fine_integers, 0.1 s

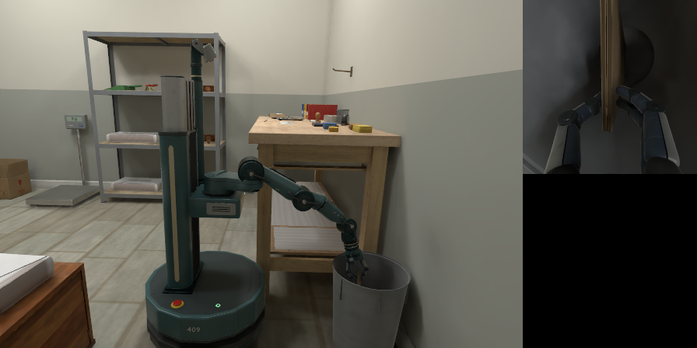R 656 -52 301, 27 -18 -95, -92 25 -31, 11, tips 0 -11 122, 10 14 122, -10 14 122. Camera 256 -1209 1012, -2 97 -23, 100 2 2
65633,-5185,30104,-18044,23949,-4726,1064,0,-1104,12151,967,1400,12245,-967,1400,12228

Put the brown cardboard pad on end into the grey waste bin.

65579,-5212,32308,-18044,23952,-4729,1633,0,-1404,12151,967,1800,12245,-967,1800,12228
